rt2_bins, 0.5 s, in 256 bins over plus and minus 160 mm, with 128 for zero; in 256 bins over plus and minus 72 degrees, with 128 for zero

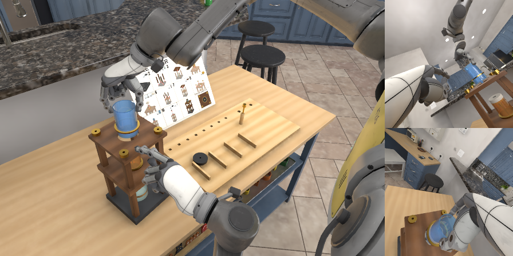R 661 74 397, 0 0 -100, 80 60 0, 36, tips 13 14 134, 17 84 135, 7 48 68, -12 46 60. L 495 171 329, 86 6 -50, -50 -3 -87, 0, tips 27 -85 102, 31 -118 131, 5 -44 70, -11 -40 63. Base. Camera 186 463 836, 42 -64 -65, -83 -56 2

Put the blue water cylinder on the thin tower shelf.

0 128 128 119 128 128 128 203 128 128 128 128 128 128 128 128 128 128 128 128 128 128 128 128 128 128 255 128 128 128 128 128 128 128 128 128 128 128 128 128 128 128
